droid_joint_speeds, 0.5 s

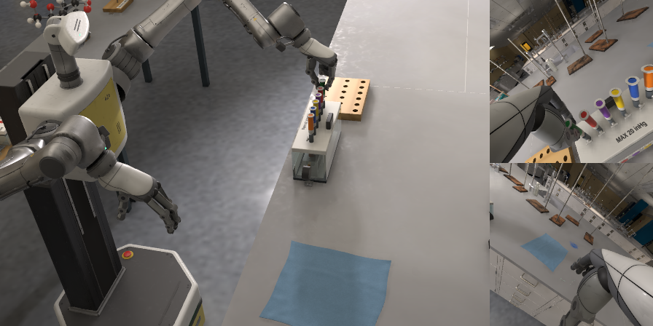R joints 99 107 -72 90 -76 79 -172, 520 -499 303, 0 0 -100, 100 0 0, 104, tips 9 -10 133, 25 112 135, 7 113 135, -11 113 131. L joints 120 64 -115 98 89 -50 60, 749 247 198, 0 0 -100, -100 0 0, 1, tips 17 -38 133, 17 -62 135, 7 -48 68, -11 -46 60. Torso joints 642. Base. Camera 1076 -1348 1184, -28 74 -61, 95 28 -9

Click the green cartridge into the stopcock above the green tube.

[0.00, -0.01, 0.00, 0.00, 0.00, 0.01, 0.01, 0.00, 0.000, 0.000, 0.000, 0.000, 0.000, 0.000, 0.000, 0.000, 0.000, 0.000, 0.000, 0.000, 0.04, -0.07, -0.09, 0.04, -0.14, -0.11, 0.45, 1.00, 0.000, 0.000, 0.000, -0.001, 0.000, -0.002, 0.000, 0.000, 0.000, 0.000, 0.000, 0.000, -0.001, 0.000, 0.000, 0.000]
